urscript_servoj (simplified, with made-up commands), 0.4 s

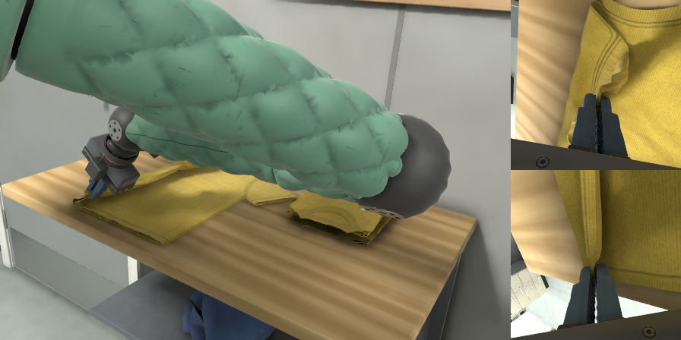R joints 61 34 -94 118 62 -46 85, 553 107 861, 0 61 -79, 0 -79 -61, 5. L joints 93 6 -125 72 88 -92 66, 861 34 910, -1 61 -79, 0 -79 -61, 3. Torso joints 780. Base. Camera -13 -658 1283, 78 51 -37, 56 -82 5
right: servoj([1.0716, 0.5855, -1.6424, 2.0560, 1.0773, -0.8107, 1.4876])
right: rq_move(245)
left: servoj([1.6251, 0.1041, -2.1800, 1.2622, 1.5363, -1.6114, 1.1569])
left: rq_move(248)
set_torso([0.780])
set_base([0.000, 0.000, 0.0000])

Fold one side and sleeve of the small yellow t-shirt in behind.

right: servoj([1.0378, 0.6158, -1.6355, 2.0451, 1.0985, -0.7272, 1.4272])
right: rq_move(241)
left: servoj([1.5610, 0.0255, -2.2049, 1.1608, 1.5085, -1.6457, 1.1561])
left: rq_move(244)
set_base([0.000, 0.000, -0.0001])
